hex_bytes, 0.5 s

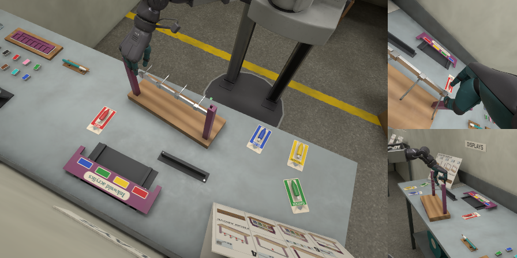R -150 597 535, -5 99 10, -57 6 -82, 12, tips 15 26 122, 15 72 123, 6 35 82, -8 30 73, -18 31 65. Base. Camera 820, 4 89 46, 100 -5 0

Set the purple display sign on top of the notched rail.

A1EC8985E79A87072CDB48008008008027F380180180A81C8078088387FC81084A800800800
